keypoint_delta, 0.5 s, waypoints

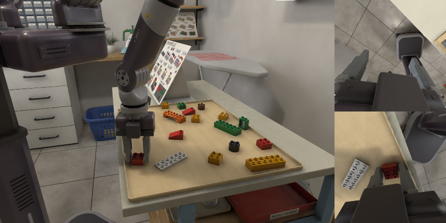R -86 336 524, -1 100 1, -100 -1 3, 39. L -410 49 1129, 0 100 -1, 68 0 -73, 94. Base. Camera 362, -1 37 93, 100 2 0

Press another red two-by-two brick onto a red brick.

R500505501480499500520499498 L500500500 B500500500
